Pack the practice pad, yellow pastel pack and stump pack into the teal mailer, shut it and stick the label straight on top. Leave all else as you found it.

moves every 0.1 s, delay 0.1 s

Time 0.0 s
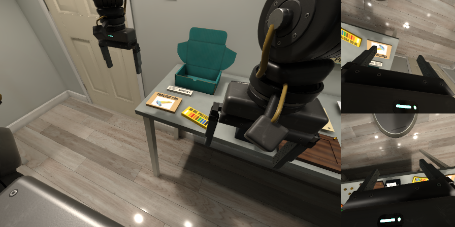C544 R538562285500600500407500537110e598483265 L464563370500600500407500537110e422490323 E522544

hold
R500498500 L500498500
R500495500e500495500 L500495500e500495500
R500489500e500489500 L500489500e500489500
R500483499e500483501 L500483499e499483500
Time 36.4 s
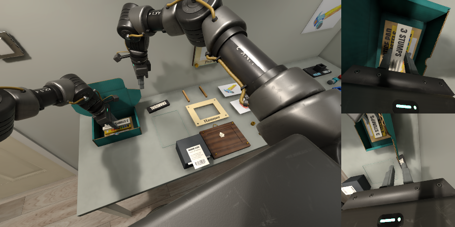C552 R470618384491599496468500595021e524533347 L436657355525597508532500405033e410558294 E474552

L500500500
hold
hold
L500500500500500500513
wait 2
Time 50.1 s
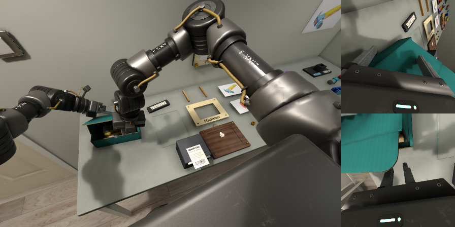C552 R460634328477597498594523526027e527539350 L435645366572565525568441456110e400573287 E474552

R481483493473498497500
R480482494473499496500
R479481494472499496500
R481482495475499497500
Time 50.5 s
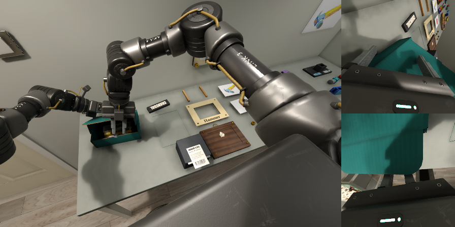C552 R452626326482591461595527519027e525541349 L435645366572565525568441456110e400573287 E474552

R483483495478499498500
R488487497484499498500
hold
hold
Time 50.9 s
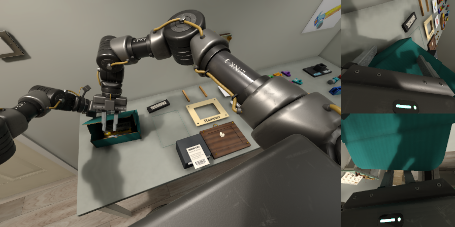C552 R446620324485577438595528512027e516544345 L436645366572565525568441456110e400572287 E474552

hold
hold
R496497501500504500474
R492494501500507500500
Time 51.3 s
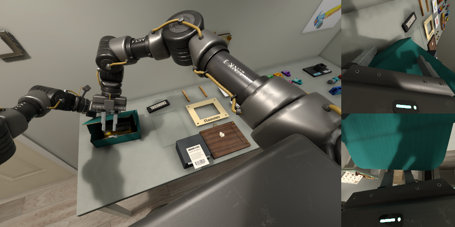C552 R446620324485577438595528512027e515544344 L435645366572565525568441456110e400573287 E474552

R492494502500507500500
R494497502500506500500
R495502502501504500500
R497507502502502501500
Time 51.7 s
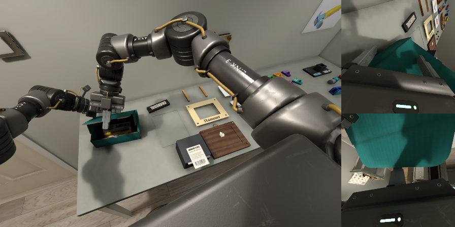C552 R443618325479577440596528503000e517545345 L435645366572565525568441456110e400573287 E474552

R499511502504500501500
R500512502505500501500
R500513502505500501500
R500513501504500501500
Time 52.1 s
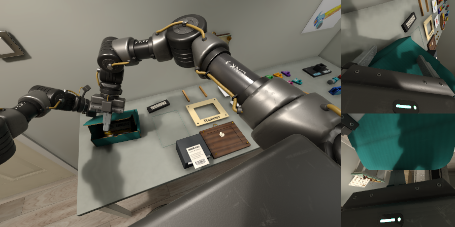C552 R442622326478580444596529504000e517547346 L435644366572564525568441456110e400573287 E474552

R501513500504500501500
R501513499504500501500
R501514498504500501500
R501517499505500501500
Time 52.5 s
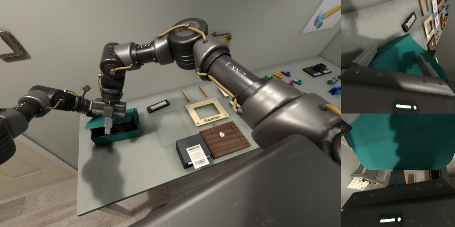C552 R443627325477582448595530506000e518549347 L435645366572565525568442455110e400573287 E474552

R500521500507501502500
R499523503508501502500
R499523505510500502500 L502501499499500499500
R498523508512500503500
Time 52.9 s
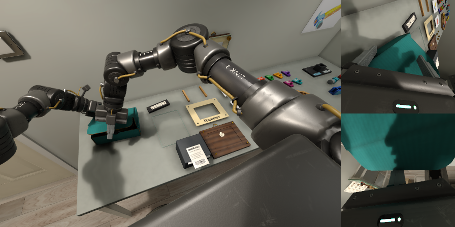C552 R443635324475586456595532508000e519552347 L435645367572565526568443455110e400573287 E474552

R497523511514501504500
R497521515516501504500
R496517518518500504500
R496515520519500504500e497497498
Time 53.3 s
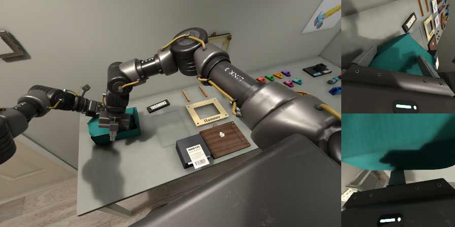C552 R442643327471592474593534515000e520555347 L435644367572565525568442454110e400572287 E474552

R496511520518500504500e497495498
R497508519516500504500
R498503513
R499500508504501501500
